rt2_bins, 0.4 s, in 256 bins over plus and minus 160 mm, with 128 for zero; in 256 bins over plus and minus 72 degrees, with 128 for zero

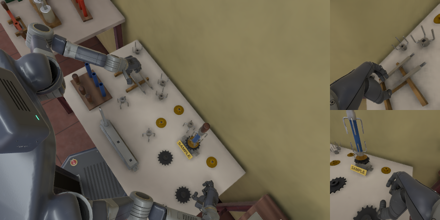R 549 -254 789, -22 50 -84, 91 41 0, 25, tips 16 19 106, 17 74 107, 6 44 74, -10 40 66, -21 39 60. L 425 425 818, -5 17 -98, -95 -30 0, 30, tips 15 -24 125, 24 -70 125, 6 -69 125, -10 -40 66, -22 -39 59. Base. Camera 255 -244 1946, 22 33 -92, 94 -33 10

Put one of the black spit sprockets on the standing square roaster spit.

0 87 116 128 129 128 130 191 128 128 128 128 128 128 128 128 128 128 128 128 128 128 128 128 128 128 128 128 128 175 128 128 128 128 128 128 128 128 128 128 128 128 128 128 128 128 128 128
